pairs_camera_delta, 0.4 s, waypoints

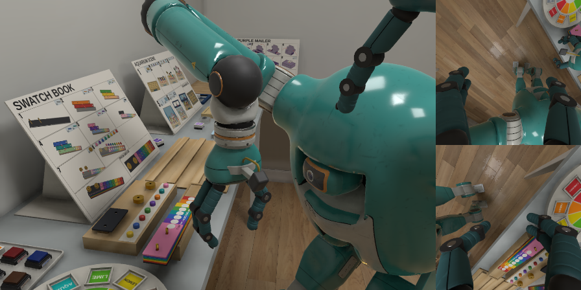R 22 133 554, -1 93 35, -88 16 -44, 61, tips 0 -40 145, 12 39 147, -12 39 147. L 177 -25 304, -1 93 36, -56 -30 77, 126, tips 0 75 145, 12 -74 147, -12 -74 147. Base. Camera 431, 0 -93 -36

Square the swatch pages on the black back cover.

R: position x=+0 y=+0 z=+0 rotation rx=+0.0 ry=-0.2 rz=+0.0 thumb thumb_x=+0 thumb_y=+0 thumb_z=+0 index index_x=+0 index_y=+0 index_z=+0 middle middle_x=+0 middle_y=+0 middle_z=+0 | L: position x=+0 y=+0 z=+0 rotation rx=+0.0 ry=+0.0 rz=-0.1 | base forward=+4 left=+8 turn_left=-2.9
